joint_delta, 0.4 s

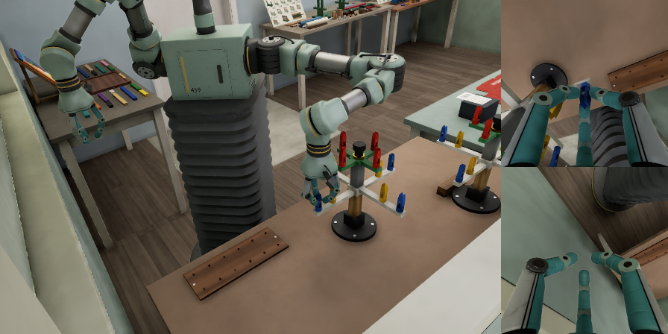R joints 151 -17 145 126 28 53 40, 370 -298 364, 0 0 -100, 37 93 0, 26, tips 0 -21 146, 18 10 146, -19 10 147. L joints 85 69 -92 113 -127 102 -26, 419 377 197, 0 0 -100, 78 -63 -1, 17, tips 0 17 145, 14 -8 145, -14 -8 145. Torso joints 415. Base. Camera 1203 400 829, -81 -21 -55, -18 98 -10

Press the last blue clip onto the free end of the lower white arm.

R500500500500500500500499t500500500i500500500m500500500 L497500500500499497502499t500499501i498501502m501501502 B500500500
